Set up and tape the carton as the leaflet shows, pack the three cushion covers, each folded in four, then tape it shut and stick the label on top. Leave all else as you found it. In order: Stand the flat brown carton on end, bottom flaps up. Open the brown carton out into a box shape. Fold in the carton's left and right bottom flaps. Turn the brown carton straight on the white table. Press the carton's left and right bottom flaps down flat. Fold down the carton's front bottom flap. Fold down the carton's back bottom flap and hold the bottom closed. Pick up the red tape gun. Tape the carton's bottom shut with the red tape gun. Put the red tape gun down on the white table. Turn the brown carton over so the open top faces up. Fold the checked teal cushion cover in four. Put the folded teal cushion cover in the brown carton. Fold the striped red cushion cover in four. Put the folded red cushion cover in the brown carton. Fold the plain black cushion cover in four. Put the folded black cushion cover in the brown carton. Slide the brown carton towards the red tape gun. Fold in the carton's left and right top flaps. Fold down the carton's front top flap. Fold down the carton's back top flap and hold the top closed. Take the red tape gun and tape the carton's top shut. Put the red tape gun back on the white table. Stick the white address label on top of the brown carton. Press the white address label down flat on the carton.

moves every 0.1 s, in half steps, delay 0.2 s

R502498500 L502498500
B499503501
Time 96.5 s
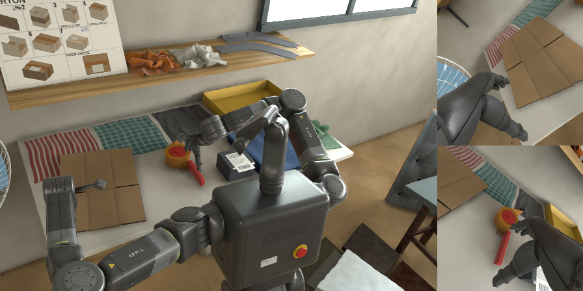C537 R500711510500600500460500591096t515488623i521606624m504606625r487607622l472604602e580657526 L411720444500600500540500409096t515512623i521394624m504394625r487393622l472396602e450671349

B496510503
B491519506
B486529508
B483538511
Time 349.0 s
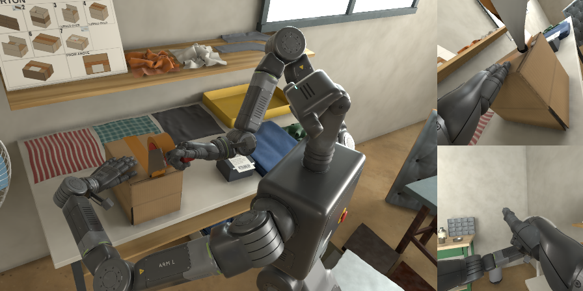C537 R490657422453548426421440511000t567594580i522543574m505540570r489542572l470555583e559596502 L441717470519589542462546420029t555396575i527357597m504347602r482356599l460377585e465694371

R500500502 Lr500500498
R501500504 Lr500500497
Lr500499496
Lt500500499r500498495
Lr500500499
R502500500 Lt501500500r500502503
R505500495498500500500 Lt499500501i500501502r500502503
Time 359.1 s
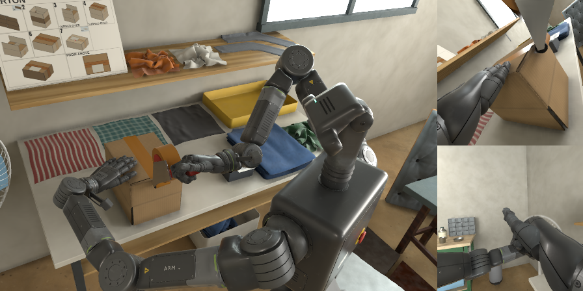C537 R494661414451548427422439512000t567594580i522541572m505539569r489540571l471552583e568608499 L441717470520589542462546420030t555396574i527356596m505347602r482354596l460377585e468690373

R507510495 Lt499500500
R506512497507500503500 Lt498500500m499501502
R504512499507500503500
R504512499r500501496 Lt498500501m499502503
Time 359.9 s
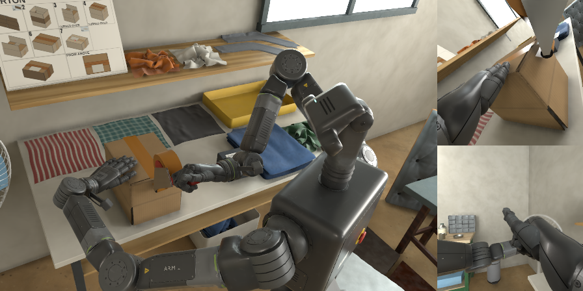C537 R495667413450549429423437510000t567594580i522541572m505538569r489539571l471552583e564612498 L441717470520589542462546420030t554396574i527355596m504347602r482354596l460377585e468690373

Lt499500500
Lt498499500m500501502
hold
R504496501507500503500 Lt497499501m500501501
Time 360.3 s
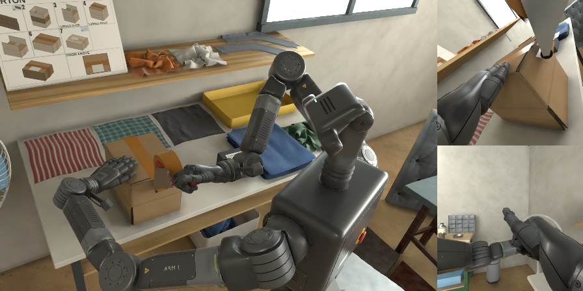C537 R495668413450549429423437510000t567594580i522541572m505538569r489539571l471552583e564613499 L441717470520588542462547420030t553396574i527355596m504347602r482354596l460377585e468690373

R502494502509500504500
R502494502509500504500e503506506 L504498501t499500500m500502502
R502494502509500504500 Lt502501500m499500500
R503496504509500503500 Lt504501500m500500499
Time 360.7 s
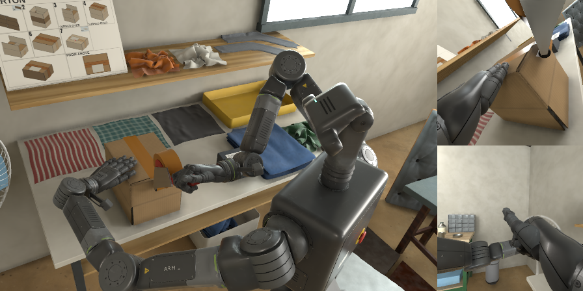C537 R495667413449550430424435508000t567594580i522541572m505538569r489539571l471552583e564613500 L441717470520588542462547420028t551395575i527355596m504348604r482354596l460377585e468690373

Lt504501500m500500499
Lt503501500m500500499
Lm500500498
Lm500500498
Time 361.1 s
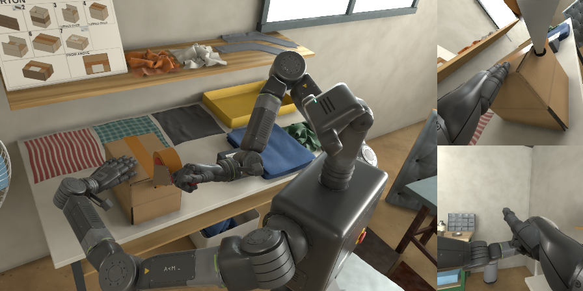C537 R495667413449551431425435507000t567594580i522541572m505538569r489539571l471552583e564613500 L442717470520588542462547420030t555396575i527355596m504348604r482354596l460377585e468690373

R502496502505500503500 Lm500500498
R503500504507500505500 Lm500499497
R501500506 Lm500498496
R499498508 Lt500500499m500497495
R498496511r499501495l500499498 Lm500497494
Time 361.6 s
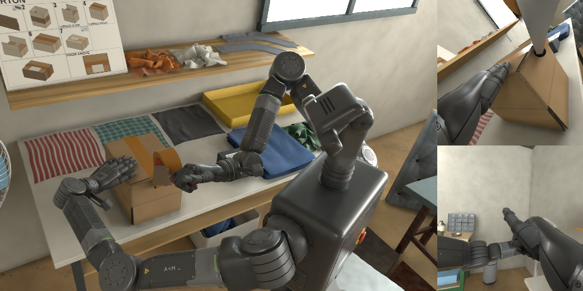C537 R495668413448551431425434507000t567594580i522541572m505538569r489539571l471552583e564613500 L442717470520588542462547420030t555396575i527355596m504347603r482354596l460377585e468690373

R498496511 Lm500496493
R497496509507500503500 Lt502500500m500496492
R499498506r500501495 Lt503501501m500496493
R501502506 Lt501500501m500501500
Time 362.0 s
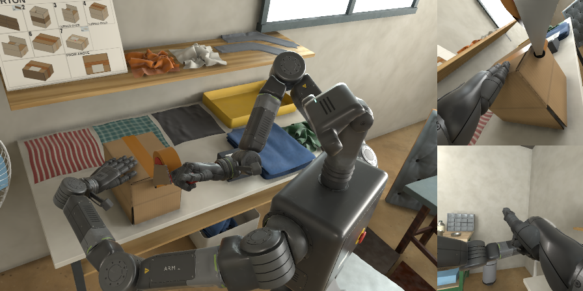C537 R494668415448551431425434507000t567594580i522541572m505538569r488538570l471552582e565614501 L442717470520589542462546420031t555396574i527355596m504345600r482354596l460377585e468690373

R503504504 Lm500503505
R503502504 Lm500503505
Lt500500501m500503504
hold
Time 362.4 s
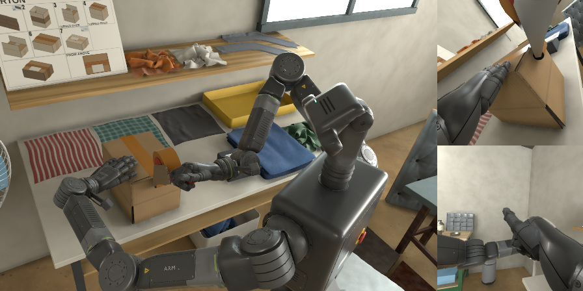C537 R493669416448551432425434507000t567594580i522541572m505538569r489538570l471552582e565615502 L442717470520589542462546420031t556396574i527355596m504345599r482354596l460377585e468690373

hold
Lt497499501
Lt496499500m501500501
Lt497499500
Lt502501500
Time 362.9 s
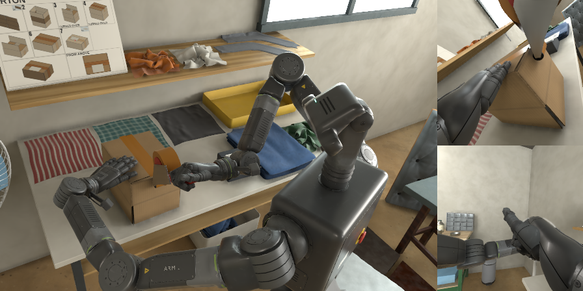C537 R493669416448551432426434507000t567594580i522541572m505538569r489538570l471552582e565615502 L442717470520589542462546420030t555396574i527355596m504346601r482354596l460377585e468690373

Lm500503503
Lt503501500
Lm500502502
Lm500500499
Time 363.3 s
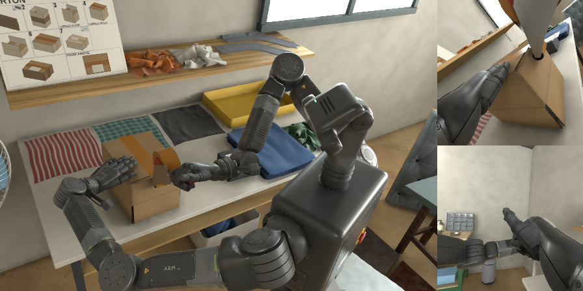C537 R493669416448551432426434507000t567594580i522541572m505538569r489538570l471552582e565615502 L442717470520589542462546420030t555396574i527355596m505347602r482354596l460377585e468690373

L502504500
L502508502
L504508501m499501501
R504496501 Lt500501502
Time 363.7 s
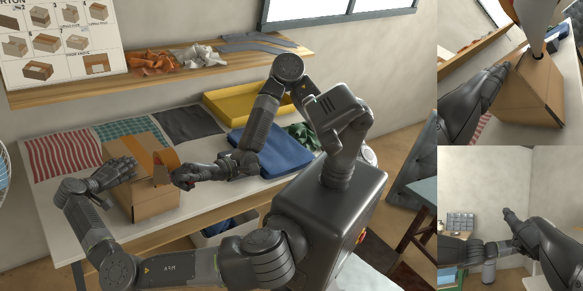C537 R493669416448551432426434507000t567594580i522541572m505538569r489538570l471552582e565615502 L441718470520588542462547420031t557396573i527355595m505346600r482354596l460377585e469690373

R508498501509498503500e503512508
R513500502509496503500e507518517 Lt500501502m500502502
R515502503509494503500e509516517 Lt501502502l501501501
R515502503509494504500e508508511 Lm500502503
